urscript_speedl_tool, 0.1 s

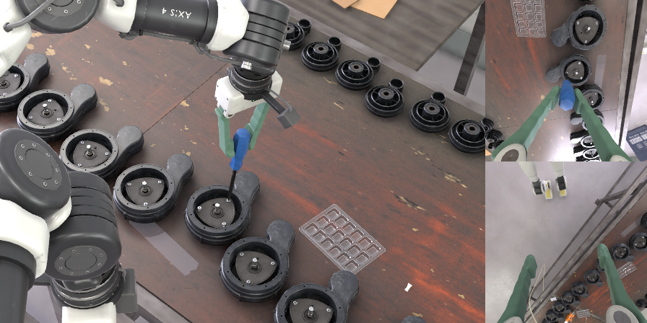R -129 836 416, 0 100 0, -12 0 99, 124. L 24 1045 920, -10 99 5, -85 -6 -53, 23. Camera 1241, 2 77 64, 100 -3 0

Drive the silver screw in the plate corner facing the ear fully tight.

speedl(in_tool([0.000, 0.000, 0.000, 0.00, 0.00, 0.00]), a=5) # right
rq_move(0) # right
speedl(in_tool([-0.007, 0.003, -0.050, 0.00, 0.00, 0.00]), a=5) # left
rq_move(255) # left
